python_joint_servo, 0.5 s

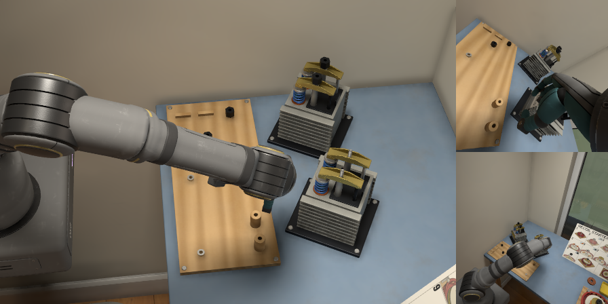R joints 48 44 41 96 14 41 -89, 520 -22 110, 1 0 -100, 48 88 0, 21, tips 13 13 91, 14 58 92, 5 36 63. Torso joints 580. Base. Camera 355 -720 1071, 8 64 -77, 99 -12 0
arm.servo_j([0.830, 0.772, 0.714, 1.668, 0.245, 0.710, -1.557])
arm.gripper.move(0.021)
arm.move_thumb(0.013, 0.013, 0.091)
arm.move_index(0.014, 0.058, 0.092)
arm.move_middle(0.005, 0.036, 0.063)
torso.move(0.580)
base.move(0.000, 0.000, 0.000)

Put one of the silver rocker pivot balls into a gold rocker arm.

arm.servo_j([1.125, 0.762, 0.777, 2.036, 0.280, 0.521, -1.806])
arm.gripper.move(0.013)
arm.move_thumb(0.014, 0.022, 0.091)
arm.move_index(0.015, 0.057, 0.092)
